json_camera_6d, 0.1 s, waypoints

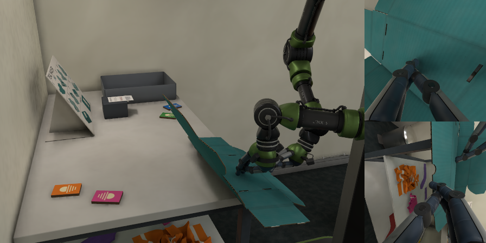R 325 177 1213, -84 49 -22, -34 -80 -50, 0, tips 0 28 139, 12 16 151, -12 25 156. L 202 169 1059, -29 62 73, 45 76 -46, 0, tips 0 -26 140, 12 -22 157, -12 -20 156. Base. Camera 1375, 0 -93 -38
{"right": {"position": [0.325, 0.177, 1.213], "rotation": [0.422, 0.341, -0.840, -0.339, -0.800, -0.495], "gripper": 0.000, "thumb": [0.000, 0.028, 0.139], "index": [0.012, 0.016, 0.151], "middle": [-0.012, 0.025, 0.156]}, "left": {"position": [0.202, 0.169, 1.059], "rotation": [0.844, -0.198, 0.499, 0.453, 0.762, -0.464], "gripper": 0.000, "thumb": [0.000, -0.026, 0.140], "index": [0.012, -0.022, 0.157], "middle": [-0.012, -0.020, 0.156]}, "base": [0.000, 0.000, 0.000]}

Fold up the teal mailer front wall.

{"right": {"position": [0.327, 0.163, 1.201], "rotation": [0.420, 0.341, -0.841, -0.344, -0.798, -0.495], "gripper": 0.000, "thumb": [0.000, 0.033, 0.136], "index": [0.012, 0.014, 0.152], "middle": [-0.012, 0.018, 0.155]}, "left": {"position": [0.201, 0.183, 1.070], "rotation": [0.845, -0.203, 0.494, 0.453, 0.764, -0.460], "gripper": 0.000, "thumb": [0.000, -0.034, 0.134], "index": [0.012, -0.018, 0.156], "middle": [-0.012, -0.017, 0.154]}, "base": [0.000, -0.001, 0.000]}
